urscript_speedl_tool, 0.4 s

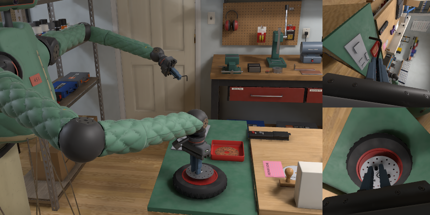R 108 724 1163, 0 100 0, -63 0 77, 15. L 79 557 1871, 58 48 -66, 25 -87 -42, 4. Base. Camera 809, -1 37 93, 100 4 0

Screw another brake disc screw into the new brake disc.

speedl(in_tool([-0.001, 0.000, 0.001, 0.00, -0.02, -0.01]), a=5) # right
rq_move(255) # right
speedl(in_tool([0.000, 0.000, 0.000, 0.00, 0.00, 0.00]), a=5) # left
rq_move(255) # left
set_base([0.000, 0.000, 0.000])
